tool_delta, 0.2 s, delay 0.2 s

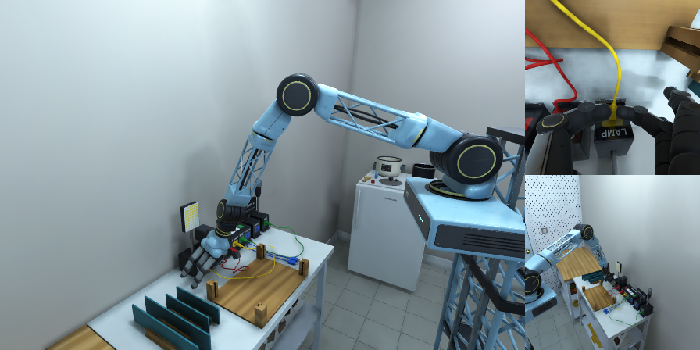R -208 668 969, -36 93 11, -56 -12 -82, 6, tips 0 -14 158, 30 94 176, 0 15 160, -30 94 176. Camera 710, 0 28 96, 100 -1 0

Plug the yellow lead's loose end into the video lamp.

R497499501500500500494t500517488i500500500m500472481r500500500
